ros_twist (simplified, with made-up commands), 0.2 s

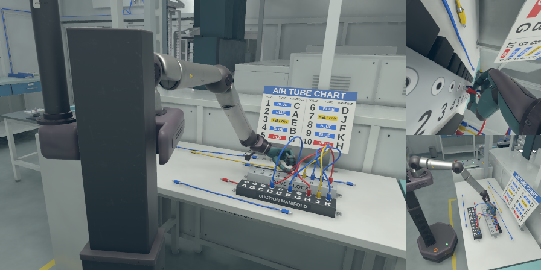R 483 -519 64, -65 -54 -54, 64 -77 0, 1, tips 17 35 106, 19 57 108, 7 45 63, -10 43 56, -22 42 51. Base. Camera -658 -224 554, 95 8 -29, 9 -100 2

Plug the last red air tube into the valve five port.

twist: {linear: {x: 0.015, y: 0.016, z: 0.002}, angular: {x: 0.12, y: -0.15, z: -0.01}}
gripper: {position: 0.000}
thumb: {thumb_x: 0.000, thumb_y: 0.000, thumb_z: 0.000}
index: {index_x: 0.000, index_y: 0.000, index_z: 0.000}
middle: {middle_x: 0.000, middle_y: 0.000, middle_z: 0.000}
ring: {ring_x: 0.000, ring_y: 0.000, ring_z: 0.000}
little: {little_x: 0.000, little_y: 0.000, little_z: 0.000}
cmd_vel: {linear: {x: 0.000, y: 0.000}, angular: {z: 0.00}}
